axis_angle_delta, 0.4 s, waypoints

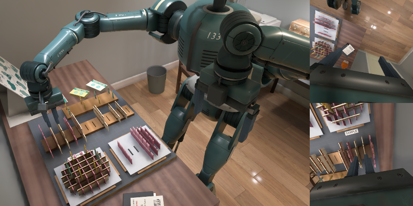R 599 -236 150, -1 1 -100, 99 -16 -1, 18. L 395 283 382, 0 0 -100, 0 100 0, 110. Base. Camera 778 477 771, -53 -56 -64, -73 69 0

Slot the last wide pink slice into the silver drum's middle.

right position: 3.6 -3.6 -3.4; rotation: -0.34 -0.94 -0.06 0.5
left position: 0.0 0.0 0.0
base: 0.0 0.0 0.0
